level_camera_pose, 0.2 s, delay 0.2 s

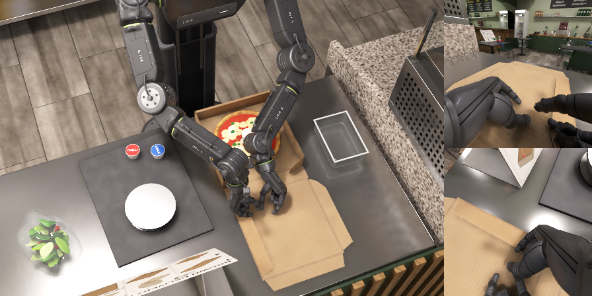R 131 1709 837, 74 66 -11, -66 70 -27, 12, tips 13 21 104, 13 55 104, 5 37 64, -8 34 55, -18 33 50. L 177 1721 852, -27 73 -63, -91 1 41, 15, tips 14 -19 105, 12 -57 105, 5 -37 62, -8 -34 55, -18 -33 50. Base. Camera 1736, 2 85 53, 100 -2 0
R533927459574566489434570473012t500500500i500500500m500500500r500500500l500500500 L544930463473573437409501541015t500500500i500500500m500500500r500500500l500500500 B500500500

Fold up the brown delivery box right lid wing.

R527919456574566489434570474028i497531499m500500499 L545922462473575439409500541023t487502499i494490501 B500500499
